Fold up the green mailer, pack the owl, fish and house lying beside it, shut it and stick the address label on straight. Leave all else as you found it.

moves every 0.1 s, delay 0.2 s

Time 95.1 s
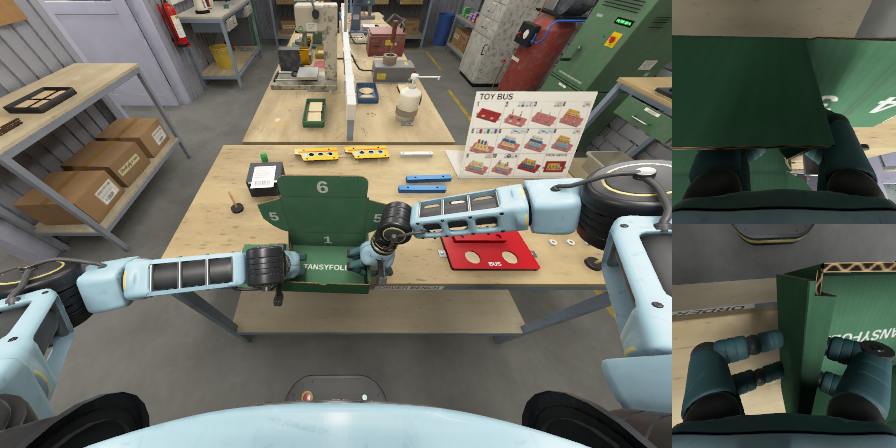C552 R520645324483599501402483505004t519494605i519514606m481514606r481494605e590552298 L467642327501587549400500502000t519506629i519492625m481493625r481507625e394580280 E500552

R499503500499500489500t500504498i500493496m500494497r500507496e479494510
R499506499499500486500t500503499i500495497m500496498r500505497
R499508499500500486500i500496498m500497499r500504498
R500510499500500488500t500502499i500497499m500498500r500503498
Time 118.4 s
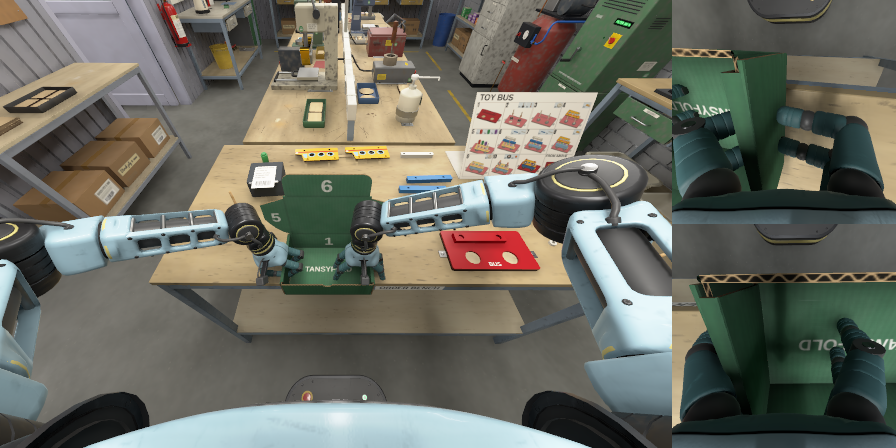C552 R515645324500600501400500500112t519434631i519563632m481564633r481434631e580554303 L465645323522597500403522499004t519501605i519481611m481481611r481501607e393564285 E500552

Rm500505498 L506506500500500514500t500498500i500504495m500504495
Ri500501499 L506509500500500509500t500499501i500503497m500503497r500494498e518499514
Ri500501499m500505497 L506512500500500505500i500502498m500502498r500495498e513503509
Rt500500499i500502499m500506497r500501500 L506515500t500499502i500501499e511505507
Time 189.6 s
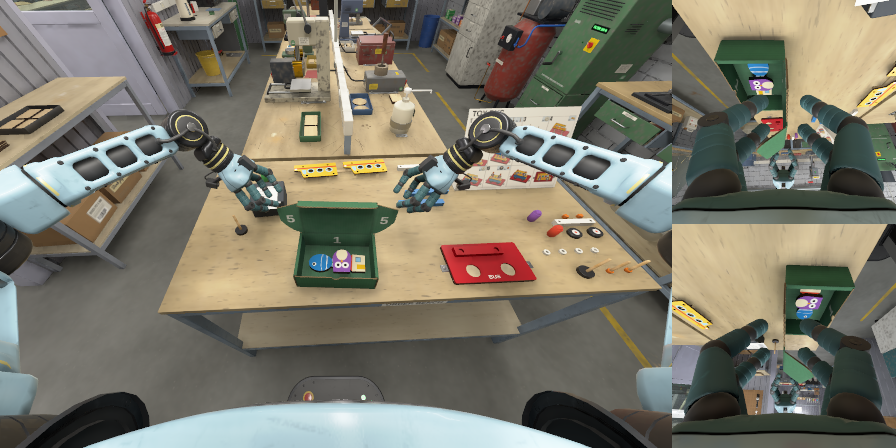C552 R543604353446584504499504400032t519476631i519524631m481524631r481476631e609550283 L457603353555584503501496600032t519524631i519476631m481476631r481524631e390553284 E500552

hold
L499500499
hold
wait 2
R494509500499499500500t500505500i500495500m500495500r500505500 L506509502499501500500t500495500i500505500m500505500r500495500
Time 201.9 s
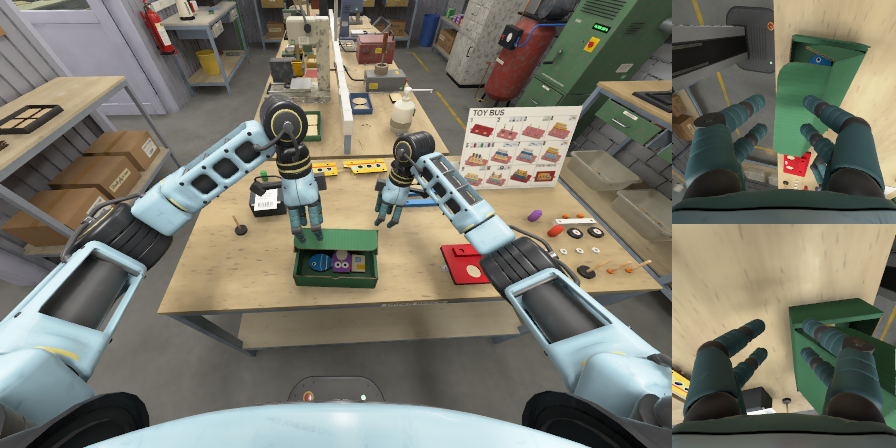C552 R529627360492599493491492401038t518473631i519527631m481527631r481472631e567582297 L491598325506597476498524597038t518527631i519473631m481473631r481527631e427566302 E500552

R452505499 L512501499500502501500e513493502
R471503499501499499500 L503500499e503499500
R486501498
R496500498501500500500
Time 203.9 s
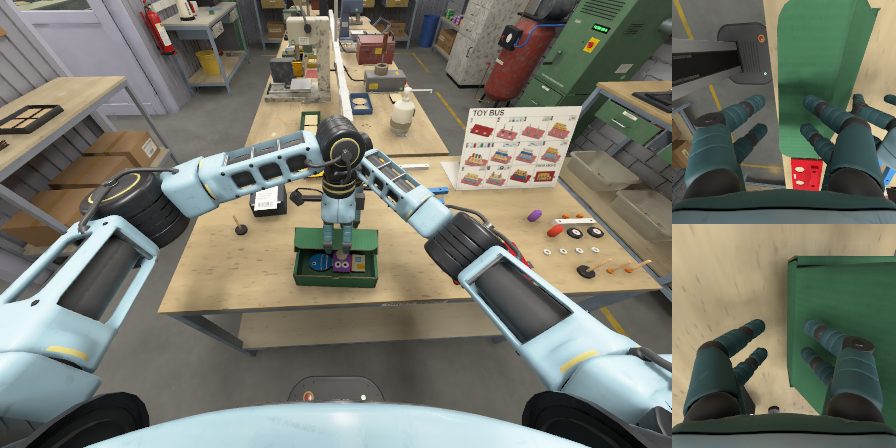C552 R509630359500600492497492400038t518473631i519527631m481527631r481472631e551579300 L500606321499599490504510599038t518527631i519473631m481473631r481528631e428561303 E500552

R500503491 L499525479519500500500
R500504489 L499527475516500500500
R500506487 L499528475510500499500
R501507488 L500530477508500499500r500499499
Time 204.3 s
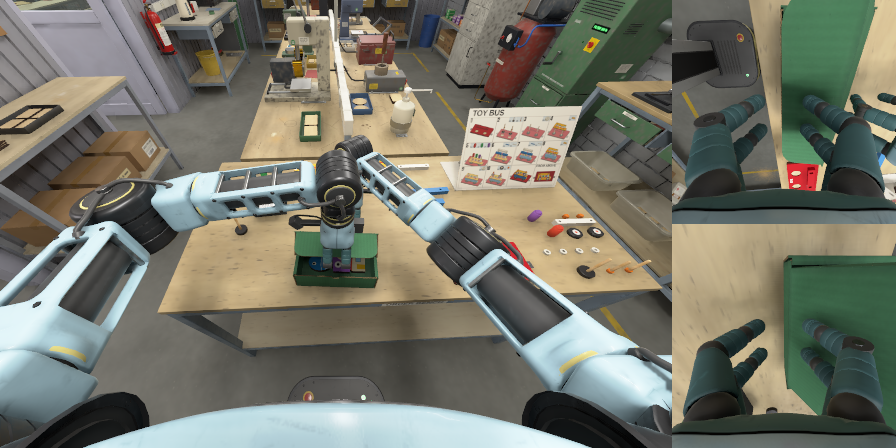C552 R509631357500600492497492400038t518473631i519527631m481527631r481472631e553581299 L500614316500600510504490599038t518527631i519473631m481473631r481527631e424564302 E500552

R500508490 L500533481510500500500
R500506493 L500532488515500500500
L500529496518500499500
L500523505521500499500r500501500
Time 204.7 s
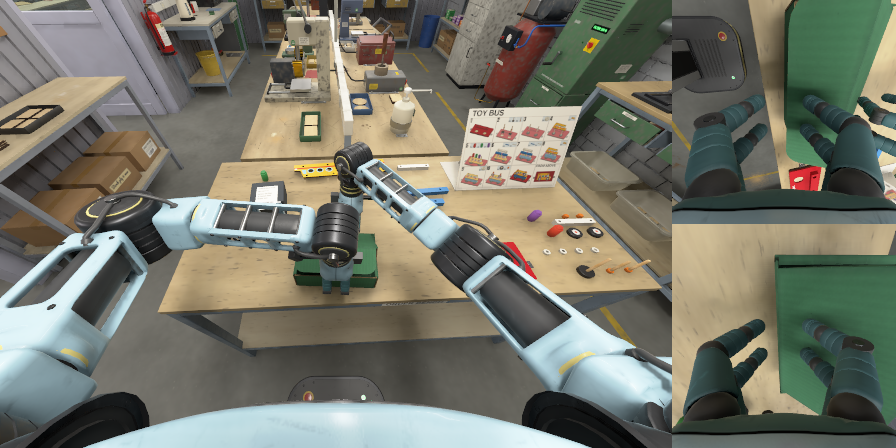C552 R509634354500600492497492400037t518473631i519527631m481526631r481472631e556585297 L500625309501597522503478597038t518527631i519473631m481473631r481527631e423569301 E500552

L500518511521500499500
L501512513520500499500
L501509513518500499500t500502500r500501501
Ri500502501m500503501 L501506512515500499500
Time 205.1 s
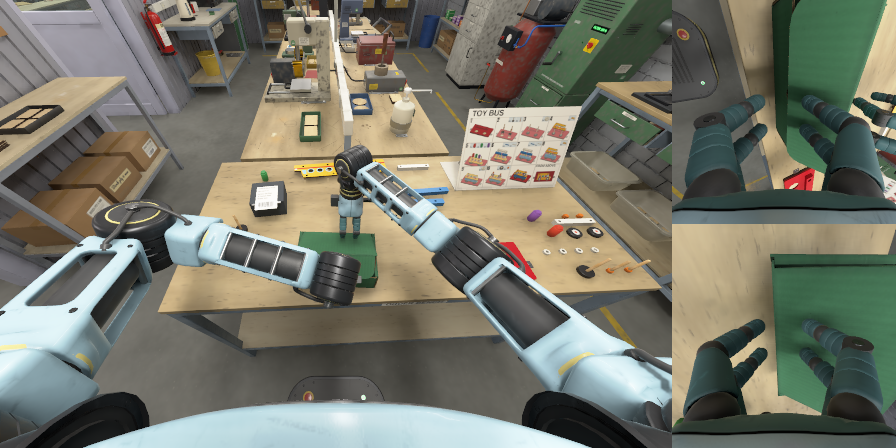C552 R509634353500600491497491400037t518473631i519526631m481526631r481472631e556585298 L500632312501589545503455589037t518525631i519473631m481473631r481526630e425572301 E500552

R500501498i500503501 L500505509512500500500t500504500
R500502497m500504501 L500507505510500500500t500504501r500504501e506498502
R500504495i500504501m500505501 L500510501508500500500t501505501e508498502
R500506495 L500514499507500500500e510499502
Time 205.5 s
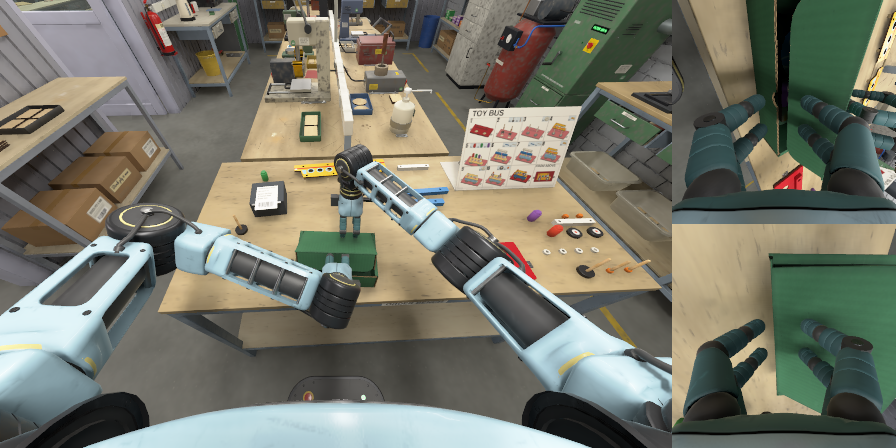C552 R509634353500600491497491400036t518473631i519525631m481525631r481472631e556585298 L500635316502580560503440580036t518525630i519473631m481473631r481524630e427573301 E500552

R500507494i500505501m500506501 L500515498507500500500r500504501e511500502
R500507494i500506501m500508501 L499515497507500500500t500505501r500505501e512502501
R500507495i500507502 L499515496507500500500e513502501
R500507495i500508502m500510502 L499516496507500500500e514502501
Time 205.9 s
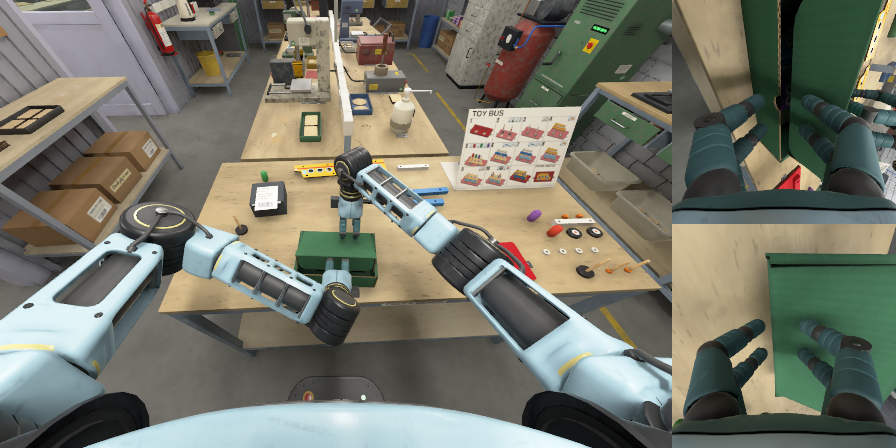C552 R509636352500600491497491400034t518473631i519524630m481523630r481472631e556586297 L500639315503573568503432573037t519526631i519473631m481473631r481526631e431574301 E500552

R500507495i500509502 L499515496506500500500r500504501e515501501
Ri500510502m500511502 L500510497504500500500e511500501
Ri500510502m500511502
Ri500511502m500512502
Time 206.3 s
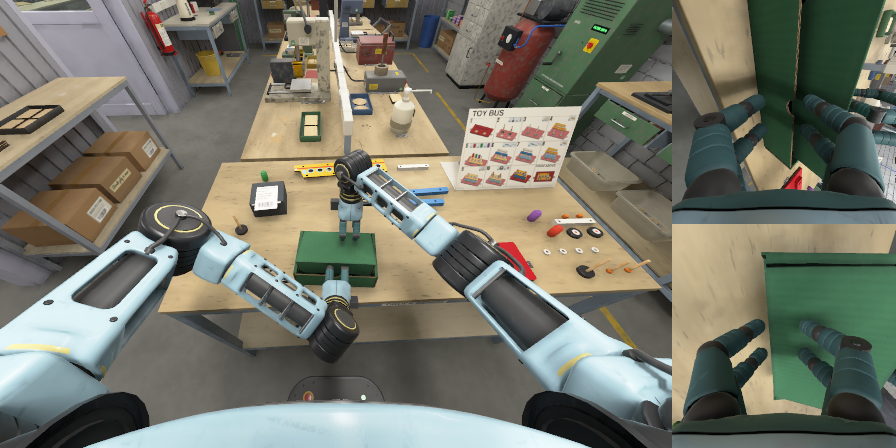C552 R509637351500600491497491400035t518473631i519524630m481524630r481472631e556586296 L500644314503568573503427568039t519527631i519473631m481473631r481527631e435574301 E500552

hold
Ri500511502m500512502 Lr500503500
Ri500511502 Lt499503501
Ri500511501m500512502
Ri500511501 L500499501
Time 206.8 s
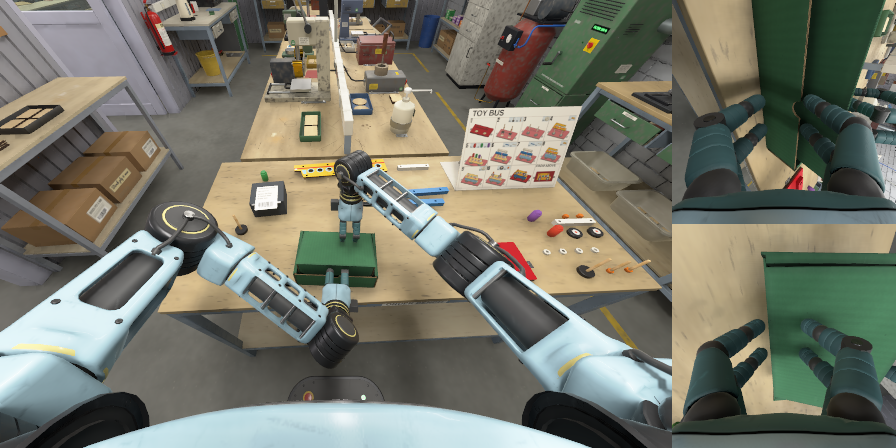C552 R509637351500600491497491400037t518473631i519526631m481526631r481472631e557587296 L500645313503567574503426567039t519528631i519473631m481473631r481527631e437574301 E500552

hold
L496498498498499500500
Rm500511501 L488495491492499500500
L479489485483500501500t500503500
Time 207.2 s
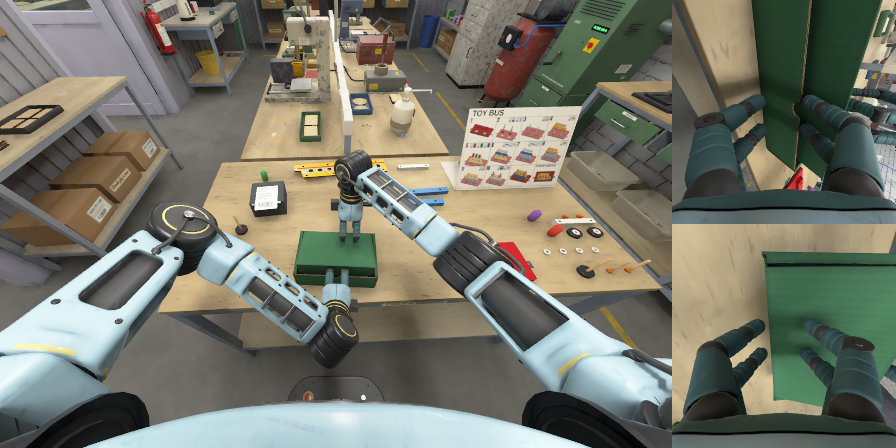C552 R509637351500600491497491400039t518473631i519529631m481527631r481472631e557587296 L500645313503567574502426567038t518527631i519473631m481473631r481527631e436574301 E500552

Ri500506501 L472480482474500502500
R499503498i500503501m500506501 L470470483467500502500t501501500
R500504497i500499500m500503500 L470462488463499502500t501498500r500499500
R500505496i500498500m500502500 L471461495464500501500r500498500
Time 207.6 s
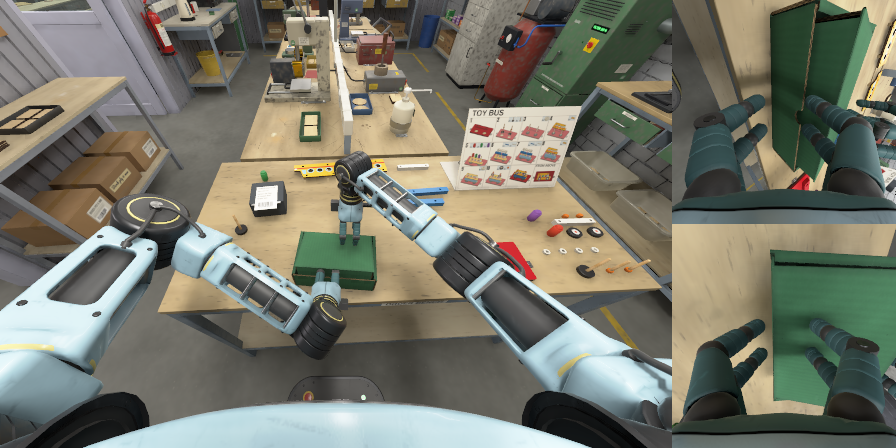C552 R509637351500600491497491400046t518473631i519535632m481533632r481472631e557587296 L493641308502581559503441581041t518530632i519473631m481473631r481529631e428570302 E500552

R500506496i500496500m500501500 L467468505470500501500e452468483
R500507497i500495500m500500501 L462478514478500500500
R500508497i500494500m500499501 L456486523485500500500
R500508498i500494499m500498500 L452492527489500500500
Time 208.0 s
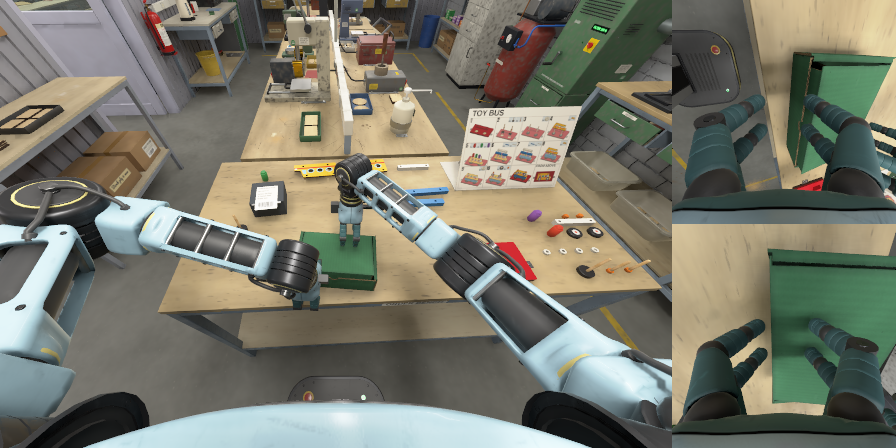C552 R509639350500600491497491400044t518473631i519533632m481532632r481472631e557588296 L482630307500597523504477597039t519528632i519473631m481473631r481528631e410558298 E500552

R500506498i500494499m500498500 L450495530491500501500
R500505499i500494499m500497500 L451496529491500501500
Rm500496500 L452496529492500501500
L457497526493500500500
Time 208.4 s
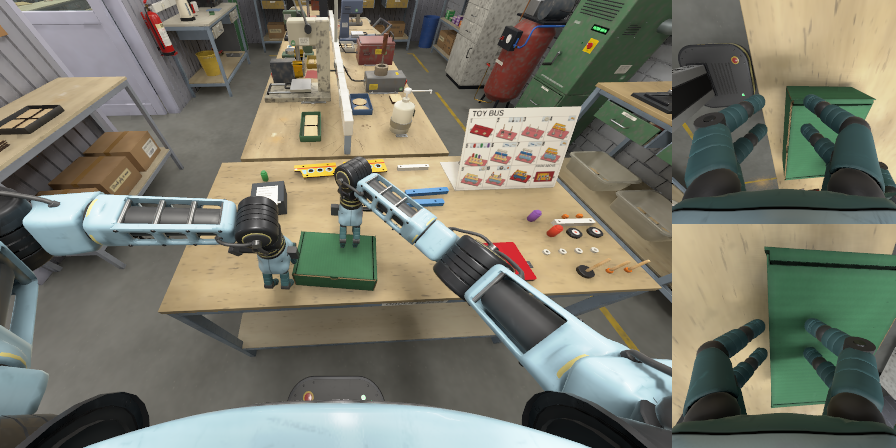C552 R509640350500600491497491400039t518473631i519529631m481531632r481472631e557588296 L463627318500600508504492600039t519528632i519473631m481473631r481528631e394554287 E500552

Ri500496499m500496499 L467498520495500501500
Rm500495499 L478499513497500501500
Rm500494499
L497499502
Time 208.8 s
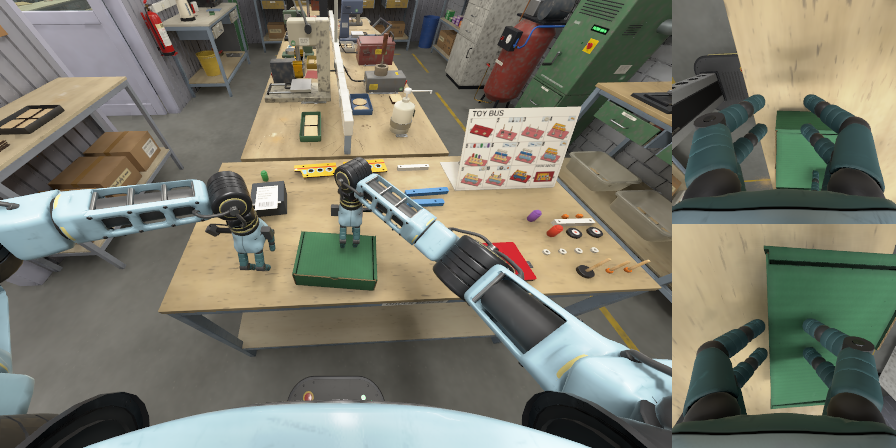C552 R509641350500600491497491400038t518473631i519527631m481530631r481472631e557588296 L450627325500600500504500600039t519528632i519473631m481473631r481528631e389553282 E500552

Rm500494499 L500499500500500500500
Ri500498500m500494499
Rm500493500
Rm500494500
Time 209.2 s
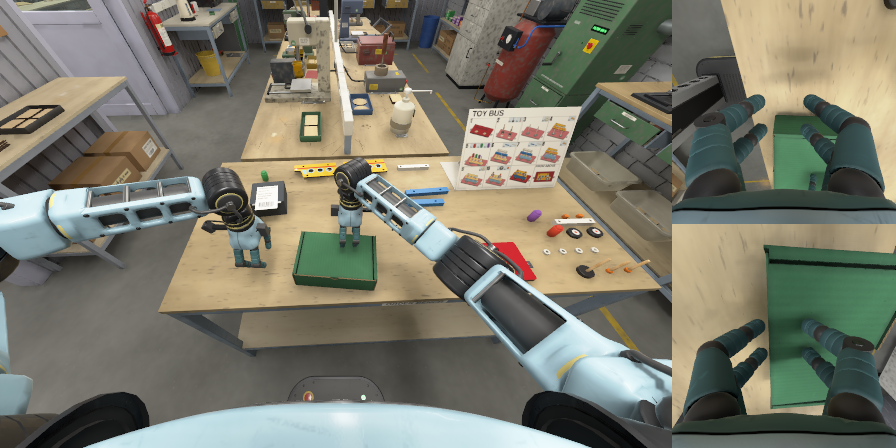C552 R509641350500600491497491400037t518473631i519526630m481528631r481472631e557588296 L449626326500600500504500600039t519528632i519473631m481473631r481528631e389553282 E500552

Ri500498501
Ri500500501
Ri500501501 L502500500
L503500500
Ri500502500
hold
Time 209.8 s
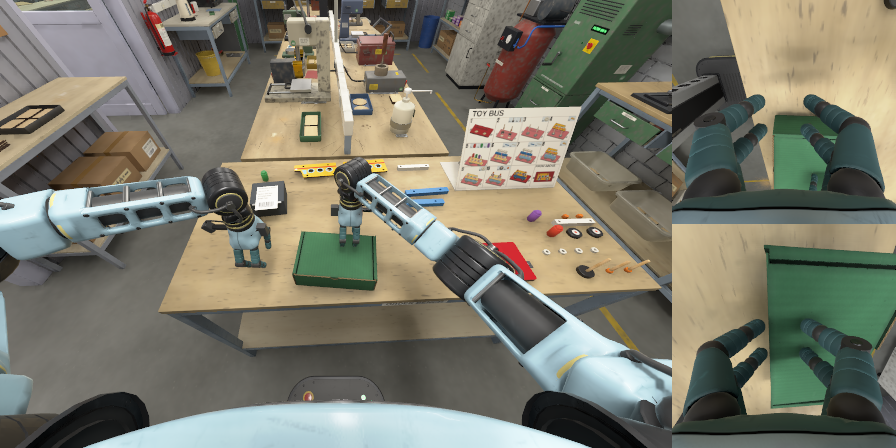C552 R509641350500600491497491400036t518473631i519525631m481526631r481472631e557588296 L449627326500600500504500600039t519528632i519473631m481473631r481528631e389553282 E500552

Ri500502500m500497499
Ri500502501
R501501499i500502501
R506489497
R512474495m500500501
R530464490i500501500m500503501e537494501
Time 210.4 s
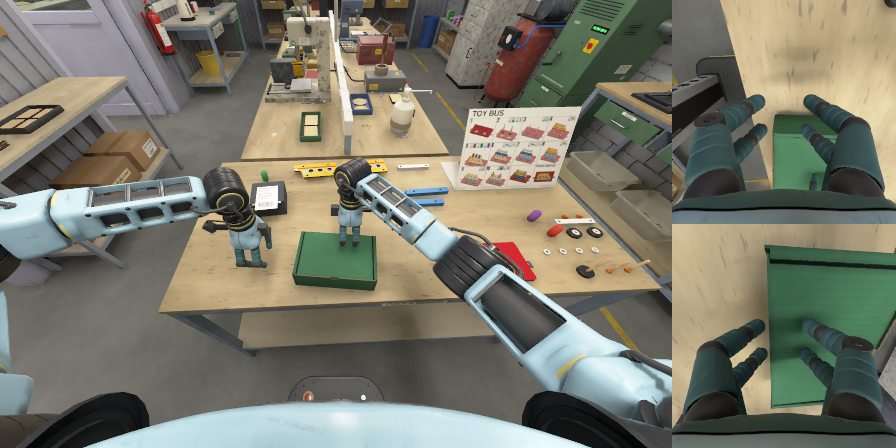C552 R509641350500600491497491400037t518473631i519527631m481524630r481472631e558588295 L449627326500600500504500600039t519528632i519473631m481473631r481528631e389553282 E500552

R550464483i500500499e558487499
R567470477i500499499e577479493
R576477474e581474485
R567484476e568475482
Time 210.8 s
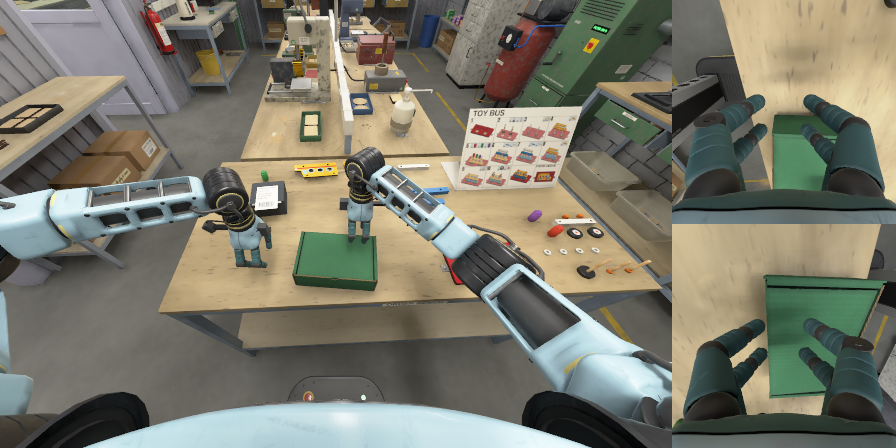C552 R520630346500600492497492400039t518473631i519528631m481526631r481472631e576585294 L450627326500600500504500600039t519528632i519473631m481473631r481528631e389553282 E500552

R552488481e548481483
R530493489
R514496495
hold
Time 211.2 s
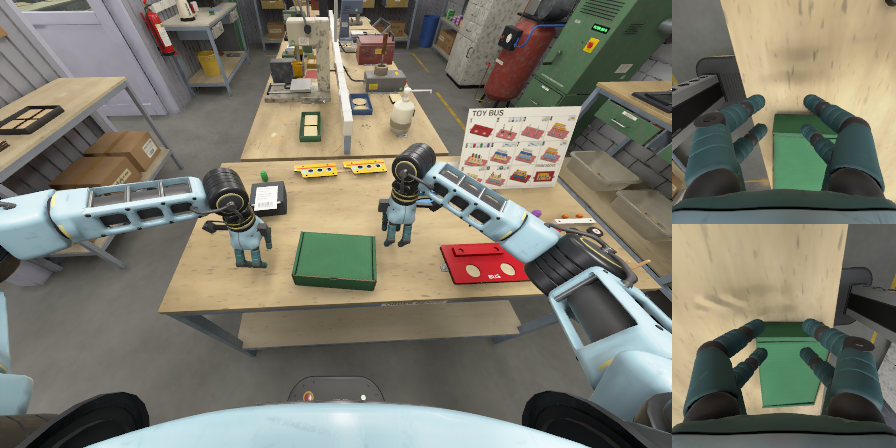C552 R541624339500600492497492400038t518473631i519527631m481527631r481472631e595579289 L449627326500600500504500600039t519528632i519473631m481473631r481528631e388553282 E500552

hold
hold
hold
hold
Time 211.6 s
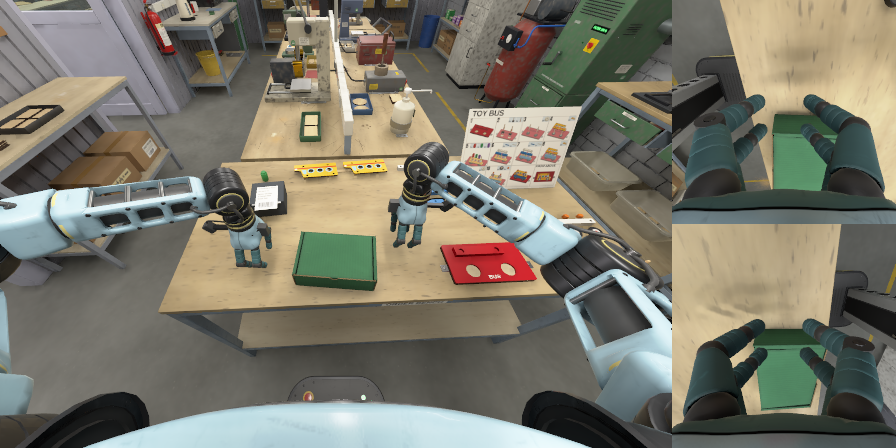C552 R543624339500600492497491400038t518473631i519527631m481527631r481472631e596578288 L449627326500600500504500600039t519528632i519473631m481473631r481528631e389553282 E500552

hold
R501500499
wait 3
L500499512508497501500t500495499i500504500m500503500r500496499
L501499527516494502500t500494499i500505500m500505500r500494499
L501500543526492503500t500494500i500505500e505497506
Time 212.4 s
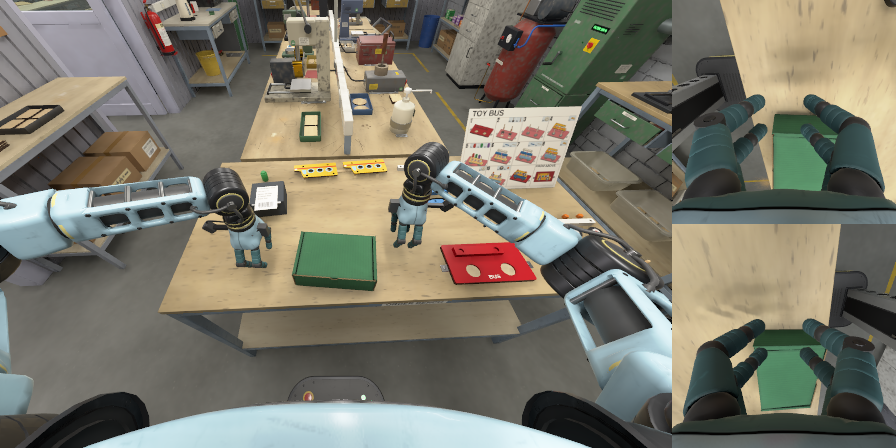C552 R543624339500600491497491400038t518473631i519527631m481527631r481472631e596578288 L449627327500600502503498600037t519527631i519473631m481473631r481527631e389553282 E500552

L501500552532490503500t500496500i500505500m500505500r500495500
L501500559537489504500t499500500i500501500m500501500r500499500
L502499561539489503500t500493498i500511497m500511497r500490497
L503500560538490503500t500499500i500502500m500502500r500498500
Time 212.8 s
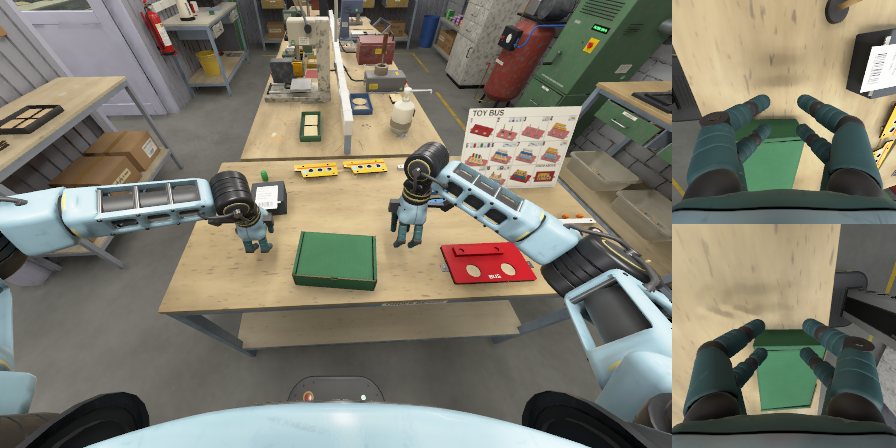C552 R543624339500600491497491400038t518473631i519527631m481527631r481472631e596578288 L449627342495595530494470595026t519521631i519479631m481478631r481522631e390553284 E500552

L503500555535492503500t500494498i500510497m500509497r500491497
L502500543528494503500t500502501i500497501m500498501r500502501
L501499530521495502500
L501499516m500496502r500504502
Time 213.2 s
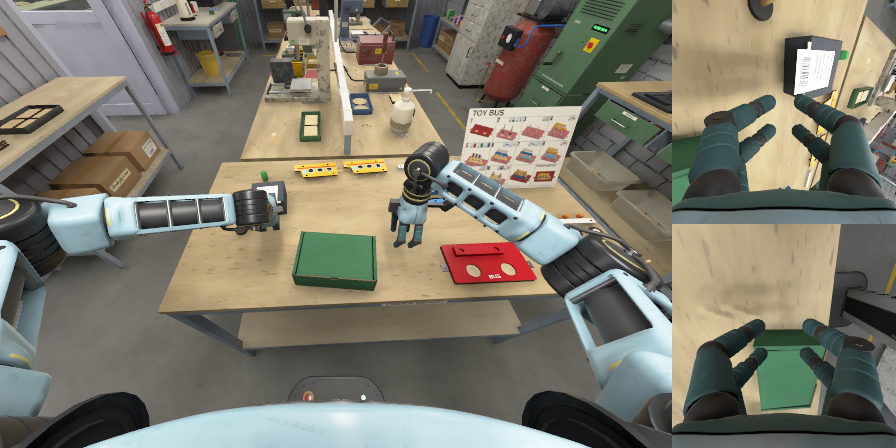C552 R543624339500600491497491400038t518473631i519527631m481527631r481472631e596578288 L450627365485572568486431571015t519517630i519485629m481485629r481515629e397559290 E500552

L501499506506499500500
hold
hold
hold
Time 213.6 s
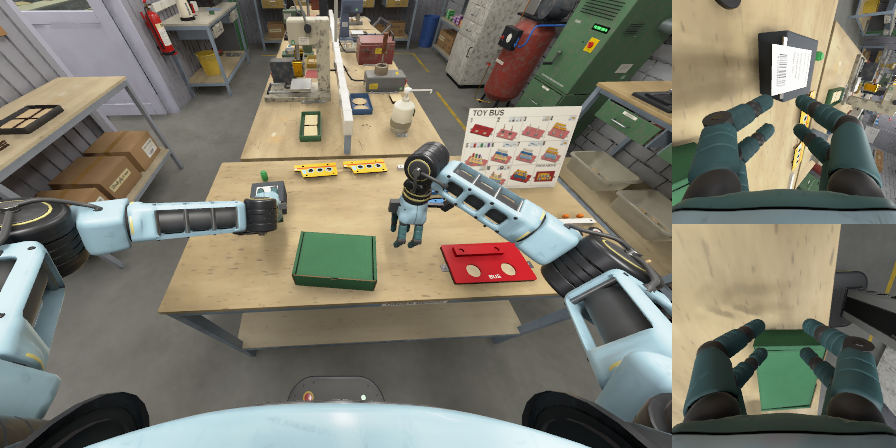C552 R543624339500600491497491400038t518473631i519527631m481527631r481472631e596578288 L450626369483565574485424563022t519519631i519481631m481481631r481519631e399561291 E500552

hold
L499499499
L498499499
hold
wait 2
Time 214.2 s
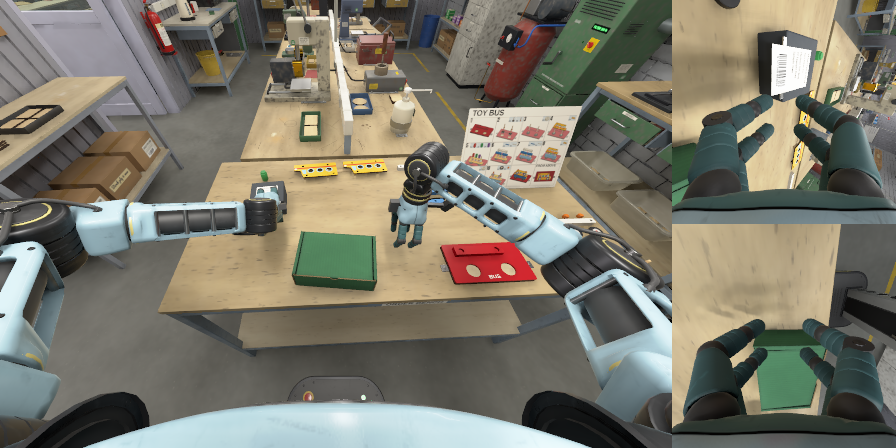C552 R543624339500600491497491400038t518473631i519527631m481527631r481472631e596578288 L450626369483565574485424563023t519519631i519481631m481481631r481519631e399561291 E500552

B500501499
B498509495
B496523487
B493538480
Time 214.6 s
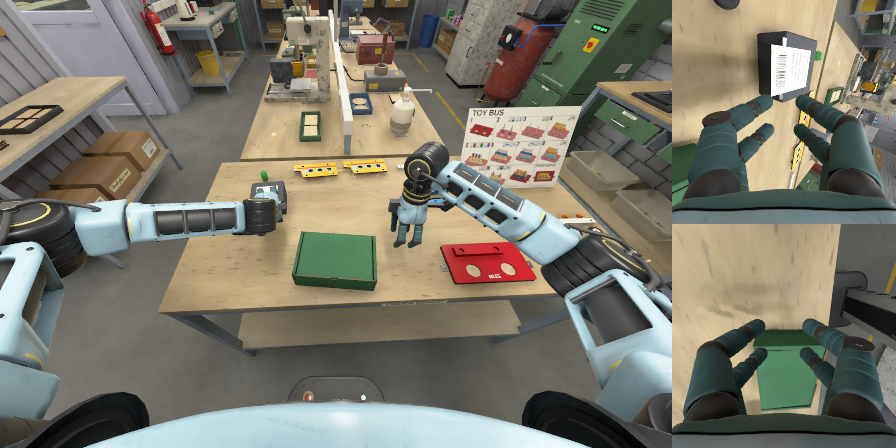C552 R543624339500600491497491400038t518473631i519527631m481527631r481472631e596578288 L449626369483565574485424563023t519519631i519481631m481481631r481519631e399561290 E500552

B492545476
B493542478
B495530484
B498514492
